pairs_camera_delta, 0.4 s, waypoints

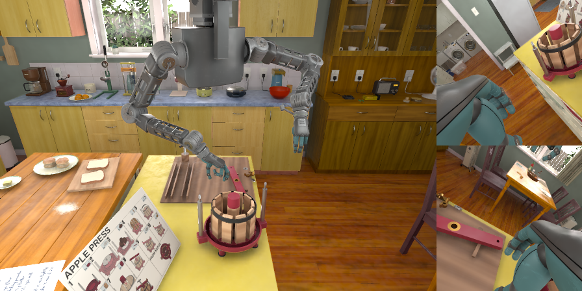R -6 152 1289, 1 90 44, 99 6 -14, 54, tips 15 13 124, 24 81 126, 6 82 125, -10 40 66. L 360 11 1242, 0 90 43, 7 -43 90, 36, tips 15 -22 124, 24 -73 125, 6 -73 125, -10 -40 67. Base. Camera 1692, 0 -90 -44

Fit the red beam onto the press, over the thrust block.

R: position x=+95 y=+6 z=+131 rotation rx=-0.2 ry=-15.0 rz=-7.0 grip=+1 thumb thumb_x=+0 thumb_y=+0 thumb_z=+0 index index_x=+0 index_y=+0 index_z=+0 middle middle_x=+0 middle_y=+0 middle_z=+0 ring ring_x=+0 ring_y=+0 ring_z=+0 | L: position x=+117 y=-43 z=+96 rotation rx=+0.1 ry=-9.1 rz=-4.8 grip=+1 thumb thumb_x=+0 thumb_y=+0 thumb_z=+0 index index_x=+0 index_y=+0 index_z=+0 middle middle_x=+0 middle_y=+0 middle_z=+0 ring ring_x=+0 ring_y=+0 ring_z=+0 | base forward=+0 left=+0 turn_left=+0.0
